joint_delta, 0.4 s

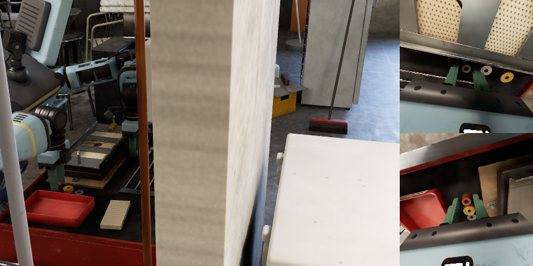R joints 132 58 -87 137 -75 94 -100, 347 -221 27, 0 0 -100, 0 100 0, 32. L joints 133 23 -96 98 103 -87 74, 489 65 17, 0 -1 -100, 0 100 -1, 32. Torso joints 384. Base. Camera 1052 -1462 798, -20 89 -40, 98 22 1

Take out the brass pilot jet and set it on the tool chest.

R548483550463581550499500 L538497537474541448488500
